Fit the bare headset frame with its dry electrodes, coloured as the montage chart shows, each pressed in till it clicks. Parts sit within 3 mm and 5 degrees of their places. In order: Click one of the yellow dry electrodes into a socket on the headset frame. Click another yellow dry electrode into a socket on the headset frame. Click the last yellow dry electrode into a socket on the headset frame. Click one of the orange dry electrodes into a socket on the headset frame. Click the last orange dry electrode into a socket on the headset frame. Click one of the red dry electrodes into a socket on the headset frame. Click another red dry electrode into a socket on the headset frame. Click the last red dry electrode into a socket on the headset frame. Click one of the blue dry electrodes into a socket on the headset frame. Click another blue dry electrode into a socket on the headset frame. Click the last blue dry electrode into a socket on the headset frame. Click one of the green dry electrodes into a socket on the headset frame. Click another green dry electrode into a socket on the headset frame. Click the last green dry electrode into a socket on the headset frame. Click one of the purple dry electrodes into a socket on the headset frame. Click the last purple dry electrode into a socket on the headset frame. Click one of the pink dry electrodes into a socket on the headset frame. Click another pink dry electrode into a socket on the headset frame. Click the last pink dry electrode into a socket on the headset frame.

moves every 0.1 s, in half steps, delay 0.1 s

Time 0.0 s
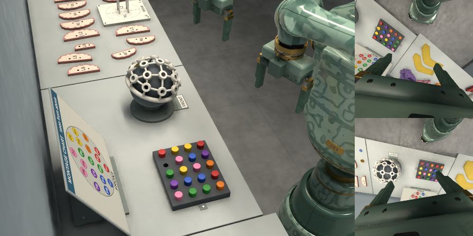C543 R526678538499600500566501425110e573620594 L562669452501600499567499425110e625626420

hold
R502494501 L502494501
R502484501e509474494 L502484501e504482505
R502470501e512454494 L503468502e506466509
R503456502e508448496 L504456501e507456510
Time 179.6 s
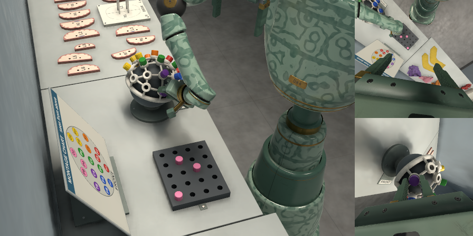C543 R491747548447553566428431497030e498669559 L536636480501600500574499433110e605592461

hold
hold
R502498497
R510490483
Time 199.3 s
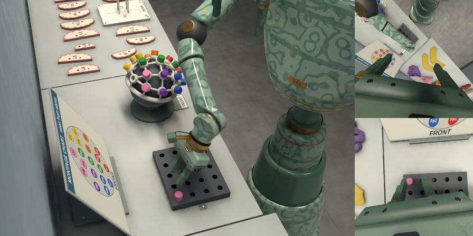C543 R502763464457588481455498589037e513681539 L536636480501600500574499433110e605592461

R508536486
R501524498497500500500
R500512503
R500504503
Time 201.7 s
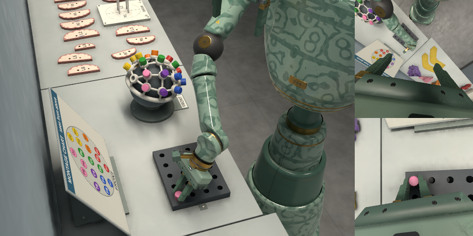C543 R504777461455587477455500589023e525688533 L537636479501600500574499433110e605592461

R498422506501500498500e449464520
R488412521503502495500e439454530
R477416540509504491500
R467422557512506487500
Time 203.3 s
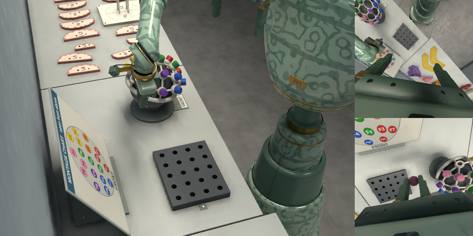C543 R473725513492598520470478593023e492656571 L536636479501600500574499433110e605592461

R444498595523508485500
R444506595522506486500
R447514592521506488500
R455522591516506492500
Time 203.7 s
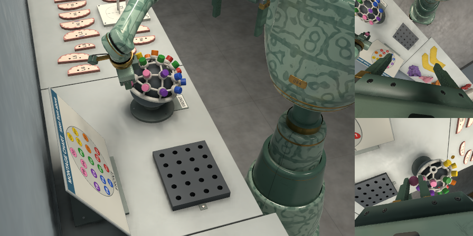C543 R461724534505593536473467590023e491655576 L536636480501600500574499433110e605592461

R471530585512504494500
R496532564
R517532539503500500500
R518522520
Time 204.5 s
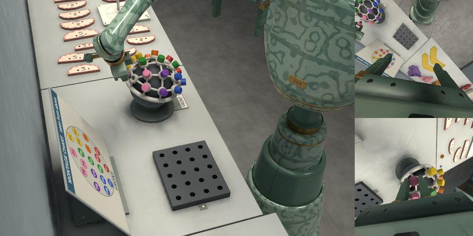C543 R458734554512589544473460588023e492658583 L536636479501600500574499433110e605592461

hold
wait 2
R505504503
R510510507
R513516512e500498510
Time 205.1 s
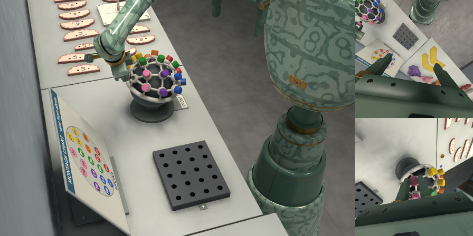C543 R458735554512589544473460588023e492659583 L536636480501600500574499433110e605592461

R517518514
R518518516
R520520517
R518520516
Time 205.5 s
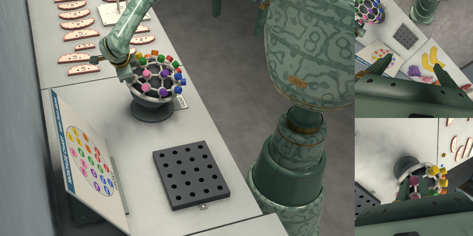C543 R462739557511589544473460587023e493659586 L536636480501600500574499433110e605592461

R518518513
R518518513
R516518512
R511510505
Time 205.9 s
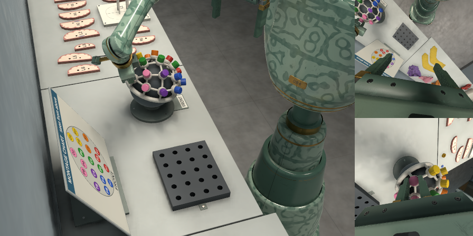C543 R462739558510589544473459587023e493659588 L536636479501600500574499433110e605592460

R504504501
R503502500
hold
hold
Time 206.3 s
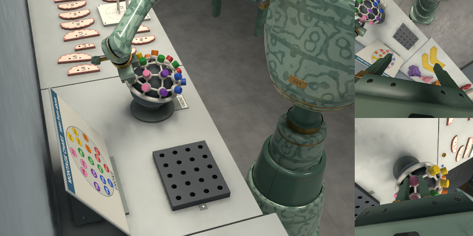C543 R462739558511589544473460588023e493659588 L537636480501600500574499433110e605592461

R503502502500502497500
hold
R503502502501500498510
R502500501501500498507
R500498500500502497504
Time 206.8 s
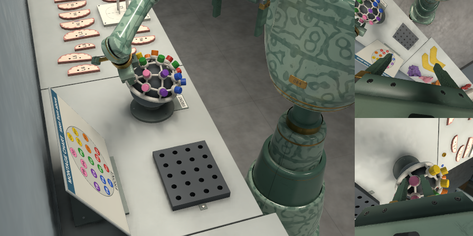C543 R463740558511589544473460587033e493659588 L536636480501600500574499433110e605592461

hold
R500496497500500500500
R493490493
R483478486
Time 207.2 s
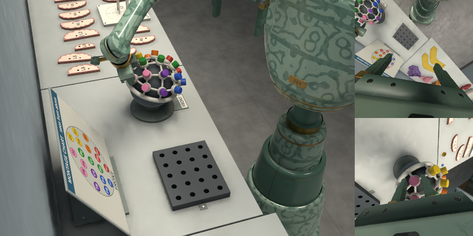C543 R462739557512589544473460588037e493659587 L536636480501600500574499433110e605592461

R470458473
R460440467
R462426468
R470422473
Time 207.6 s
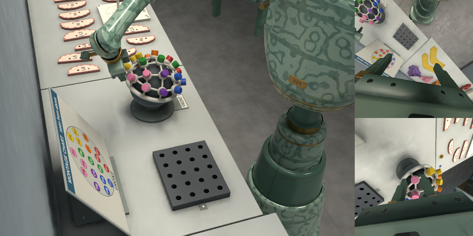C543 R455729552512589544473460588037e492657581 L536636480501600500574499433110e605592461

R477428481
R483440486
R489458492
R493474495
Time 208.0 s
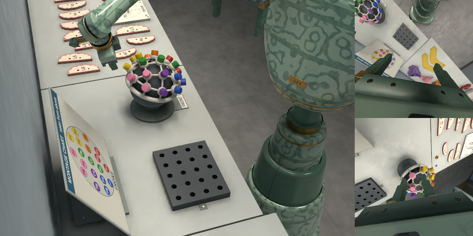C543 R450714548512589544473460588037e491651577 L536636480501600500574499433110e605592461

R497488498
hold
hold
hold
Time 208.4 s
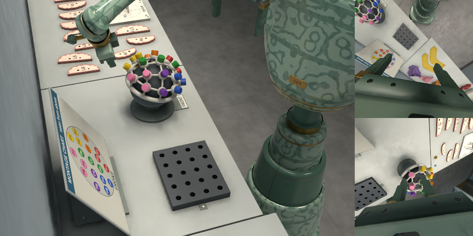C543 R449712547512589544473460588037e490650576 L536636480501600500574499433110e605592461

hold
hold
hold
hold
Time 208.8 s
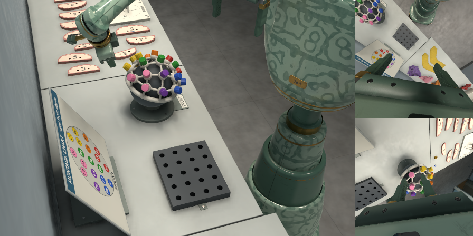C543 R449712547512589544473460588037e490650576 L536636480501600500574499433110e605592461

hold
hold
hold
hold
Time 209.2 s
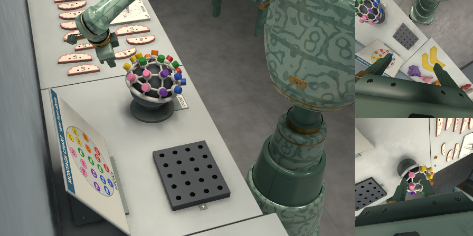C543 R449712547512589544473460588037e490650576 L536636480501600500574499433110e605592461

done
